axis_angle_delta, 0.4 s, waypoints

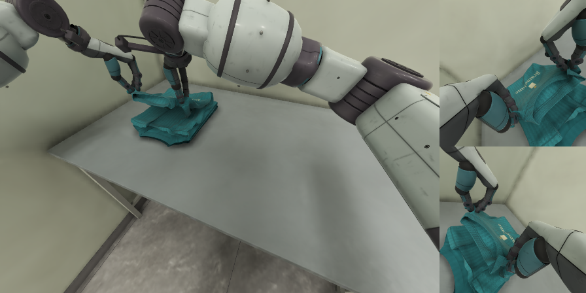R 744 158 976, 5 0 -100, 99 16 5, 0, tips 22 44 154, 31 64 155, 6 67 154. L 800 358 978, 4 -2 -100, -88 47 -5, 0, tips 23 -49 152, 30 -69 154, 6 -67 152. Base. Head 2 46. Camera 260 3 1223, 70 3 -72, 4 -100 0

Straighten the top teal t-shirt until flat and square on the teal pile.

right position: -0.4 0.2 -1.0; rotation: 0.10 0.99 0.04 0.5; gripper: 0.0; thumb: 0.2 2.6 -1.0; index: -0.2 -1.6 -0.7; middle: 0.1 -0.7 -0.3
left position: -0.4 0.2 -0.8; rotation: 0.34 0.92 0.19 0.2; thumb: 0.1 -1.6 -0.6; index: 0.0 1.3 -0.5; middle: -0.1 0.2 -0.1
base: 0.0 0.0 0.0
